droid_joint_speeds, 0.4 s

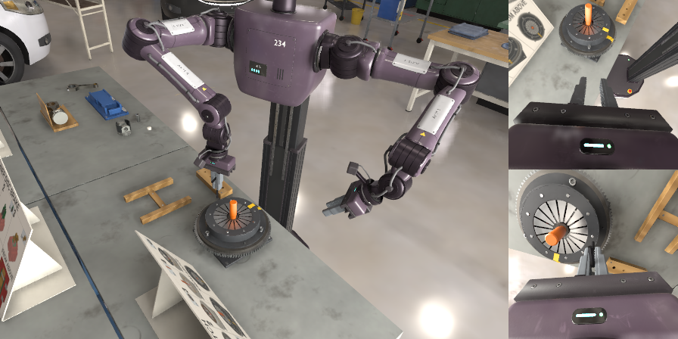R joints 97 17 -122 111 -59 -4 0, 365 -47 182, 0 0 -100, 3 -100 0, 6. L joints 60 92 -81 106 -58 36 16, 359 326 252, 0 -67 -74, -100 0 0, 24. Torso joints 885. Base. Camera 1138 446 951, -72 -34 -61, -46 89 5

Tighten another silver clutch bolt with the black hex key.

[0.26, -0.22, -0.31, -0.32, 0.32, 0.36, -2.07, 1.00, 0.00, 0.00, 0.00, 0.00, 0.00, 0.00, 0.00, 0.78, -0.001, 0.000, 0.000, 0.000]
